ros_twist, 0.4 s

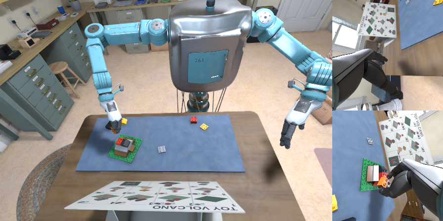R 443 -464 107, 16 -26 -95, 85 53 -1, 15, tips 15 25 124, 16 66 125, 6 45 63. L 561 241 156, 28 20 -94, -57 82 0, 96, tips 15 12 123, 21 -106 124, 4 -106 125. Base. Camera 884 -181 685, -68 -6 -73, 1 100 -9

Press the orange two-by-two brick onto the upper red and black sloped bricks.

right_twist: {linear: {x: 0.081, y: 0.052, z: 0.002}, angular: {x: 0.00, y: -0.01, z: 1.14}}
right_gripper: {position: 0.000}
right_thumb: {thumb_x: 0.000, thumb_y: 0.000, thumb_z: 0.000}
right_index: {index_x: 0.000, index_y: 0.000, index_z: 0.000}
right_middle: {middle_x: 0.000, middle_y: 0.000, middle_z: 0.000}
left_twist: {linear: {x: 0.000, y: 0.000, z: 0.000}, angular: {x: 0.00, y: 0.00, z: 0.00}}
left_gripper: {position: 0.096}
left_thumb: {thumb_x: 0.000, thumb_y: 0.000, thumb_z: 0.000}
left_index: {index_x: 0.000, index_y: 0.000, index_z: 0.000}
left_middle: {middle_x: 0.000, middle_y: 0.000, middle_z: 0.000}
cmd_vel: {linear: {x: 0.000, y: 0.000}, angular: {z: 0.000}}
